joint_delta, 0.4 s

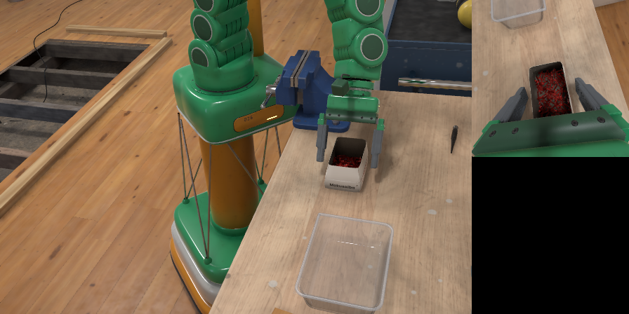R joints -20 6 9 32 97 -15 127, 597 21 39, 39 -39 -83, -71 -70 -1, 94. Camera 1272 -481 656, -76 30 -58, 43 90 -10

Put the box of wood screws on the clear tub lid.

R505504494501492506516500
